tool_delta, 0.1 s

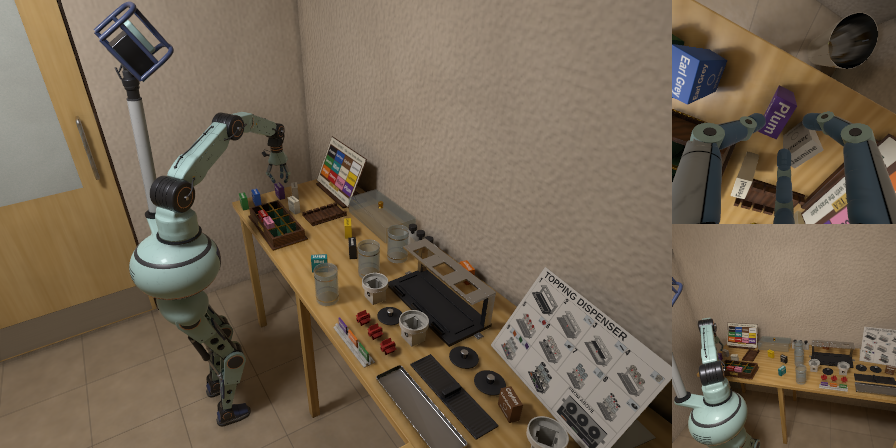R -325 1031 2119, 0 100 0, 91 0 42, 49, tips 0 -33 147, 28 17 146, -28 16 146. Base. Camera 1130, -2 53 85, 100 5 0

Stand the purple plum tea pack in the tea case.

R499499506500500499503t500498500i503501500m497502500 B500500500
